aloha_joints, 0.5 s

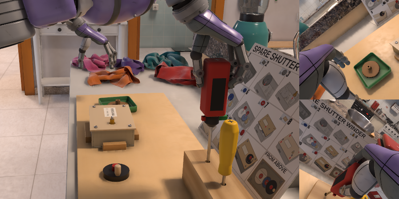R joints 140 46 -96 75 -100 69 -146, 673 -276 253, 1 -1 -100, 100 -5 1, 36, tips 16 19 125, 22 69 125, 4 70 125, -13 69 119. L joints 82 73 -40 130 61 -82 50, 475 269 149, 0 0 -100, -100 1 0, 85, tips 15 3 124, 21 -96 126, 4 -97 125, -12 -98 122. Torso joints 356. Base. Camera 414 -905 445, 19 92 -33, 98 -19 3
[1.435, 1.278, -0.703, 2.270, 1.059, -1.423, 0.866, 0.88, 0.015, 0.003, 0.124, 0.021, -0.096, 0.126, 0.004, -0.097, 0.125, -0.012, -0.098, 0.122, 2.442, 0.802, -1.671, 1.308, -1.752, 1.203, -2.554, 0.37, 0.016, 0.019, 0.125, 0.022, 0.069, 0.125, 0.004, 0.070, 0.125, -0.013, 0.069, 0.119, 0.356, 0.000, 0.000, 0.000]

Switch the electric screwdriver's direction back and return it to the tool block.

[1.433, 1.280, -0.703, 2.272, 1.058, -1.421, 0.867, 0.88, 0.015, 0.002, 0.124, 0.021, -0.096, 0.126, 0.004, -0.097, 0.125, -0.012, -0.098, 0.122, 2.425, 0.810, -1.676, 1.326, -1.767, 1.186, -2.537, 0.21, 0.018, 0.063, 0.108, 0.021, 0.048, 0.118, 0.004, 0.057, 0.121, -0.012, 0.061, 0.117, 0.356, 0.000, 0.000, 0.000]
